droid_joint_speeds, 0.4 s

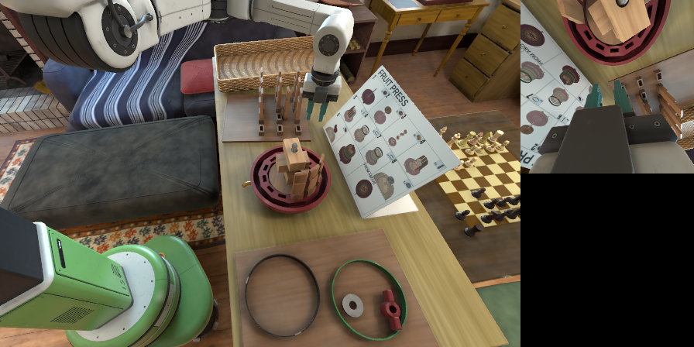R joints -41 79 96 98 -78 -85 79, 777 -84 220, 0 0 -100, -68 74 0, 26. Torso joints 552. Base. Camera 330 -452 705, 32 48 -82, 82 -57 -1

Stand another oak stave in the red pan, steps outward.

[-0.26, 0.02, -0.01, -0.46, -0.05, 0.07, 0.43, 0.73, -0.002, 0.000, 0.000, 0.000]
